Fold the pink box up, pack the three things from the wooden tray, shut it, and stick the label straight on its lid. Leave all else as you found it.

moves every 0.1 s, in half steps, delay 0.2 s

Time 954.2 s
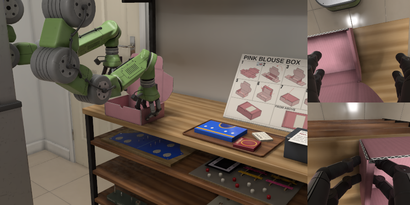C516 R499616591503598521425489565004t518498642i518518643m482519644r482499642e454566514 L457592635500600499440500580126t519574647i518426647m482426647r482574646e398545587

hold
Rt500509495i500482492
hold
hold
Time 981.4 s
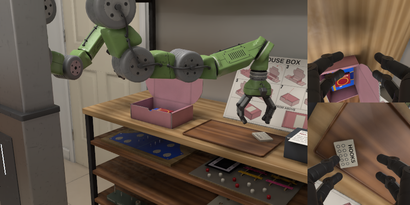C516 R601605542498600500400498492065t518459646i518540646m482540646r482460647e531546510 L476579645537592512562466571054t519535646i518465647m482465647r482535647e418559580

Re496514502
hold
hold
R497526501
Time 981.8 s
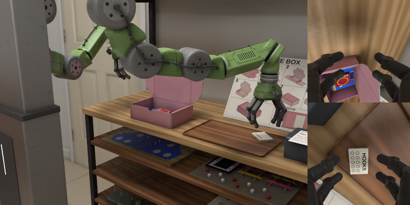C516 R604605540500600500401500487065t518459646i518540646m482540646r482460647e533546510 L476579645537592512562466571054t519535646i518465647m482465647r482535647e418559580

R497550501501498498500
R497550501
R497536501
R498528499
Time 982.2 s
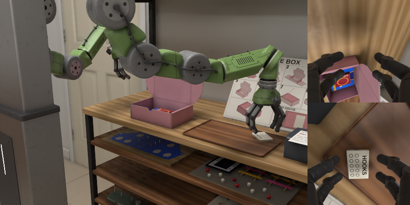C516 R604613540500600500401500486065t518459646i518540646m482540646r482460647e532549510 L476579645537592511562466571054t519535646i518465647m482465647r482535647e418559580

R496526499
R498514499
hold
R498500499
